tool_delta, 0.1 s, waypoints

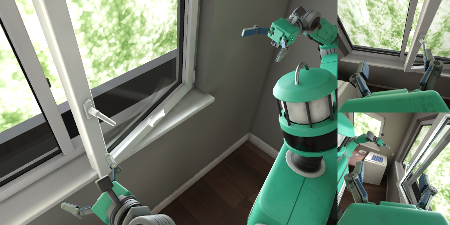R 268 429 715, -81 7 -59, -59 -15 79, 116. L -191 546 334, -73 20 66, 60 -28 75, 116. Camera 2009, 0 70 71, 100 1 0

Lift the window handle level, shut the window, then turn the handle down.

R500500500500500500500 L463539574513500496500
